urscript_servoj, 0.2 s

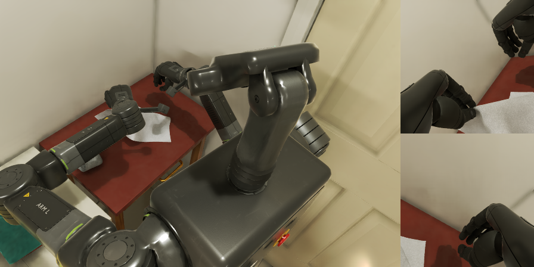R joints 19 13 1 111 15 -69 1, 553 -258 919, 38 3 -93, 92 6 38, 6, tips 15 34 124, 21 55 126, 4 55 126, -13 56 122, -28 59 110. L joints 69 15 -86 99 11 -66 73, 525 -93 931, 37 -15 -92, -85 35 -40, 0, tips 15 -39 125, 21 -52 126, 4 -49 127, -13 -47 122, -28 -49 110. Torso joints 309. Base. Camera -116 290 1699, 41 -51 -76, -66 -74 14
servoj([0.3325, 0.2345, 0.0187, 1.9359, 0.2621, -1.1996, 0.0161]) # right
rq_move(239) # right
set_thumb([0.015, 0.034, 0.124]) # right
set_index([0.021, 0.055, 0.126]) # right
set_middle([0.004, 0.055, 0.126]) # right
set_ring([-0.013, 0.056, 0.122]) # right
set_little([-0.028, 0.059, 0.110]) # right
servoj([1.2043, 0.2558, -1.4978, 1.7355, 0.1970, -1.1539, 1.2815]) # left
rq_move(255) # left
set_thumb([0.015, -0.039, 0.125]) # left
set_index([0.021, -0.052, 0.126]) # left
set_middle([0.004, -0.049, 0.127]) # left
set_ring([-0.013, -0.047, 0.122]) # left
set_little([-0.028, -0.049, 0.110]) # left
set_torso([0.309])
set_base([0.000, 0.000, 0.0000])

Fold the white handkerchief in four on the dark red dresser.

servoj([0.3061, 0.2437, 0.0206, 1.9370, 0.2691, -1.2221, 0.0157]) # right
rq_move(157) # right
set_thumb([0.014, 0.021, 0.124]) # right
set_index([0.022, 0.074, 0.126]) # right
set_middle([0.004, 0.073, 0.126]) # right
set_ring([-0.013, 0.073, 0.122]) # right
set_little([-0.028, 0.075, 0.109]) # right
set_thumb([0.017, -0.060, 0.117]) # left
set_index([0.020, -0.040, 0.121]) # left
set_middle([0.005, -0.042, 0.123]) # left
set_base([0.000, 0.000, 0.0001])
